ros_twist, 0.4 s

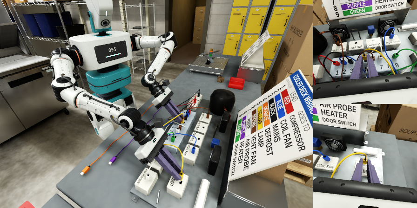R 799 -191 100, 68 20 -71, 28 -96 0, 15. L 618 57 100, 67 20 -71, 29 -96 0, 15. Base. Camera 971 -449 599, -60 58 -55, 71 71 -3

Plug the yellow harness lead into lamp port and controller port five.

right_twist: {linear: {x: 0.003, y: 0.000, z: -0.041}, angular: {x: 0.00, y: 0.00, z: 0.00}}
right_gripper: {position: 0.000}
left_twist: {linear: {x: -0.001, y: 0.001, z: -0.041}, angular: {x: -0.02, y: 0.03, z: 0.00}}
left_gripper: {position: 0.000}
cmd_vel: {linear: {x: 0.000, y: 0.000}, angular: {z: 0.000}}
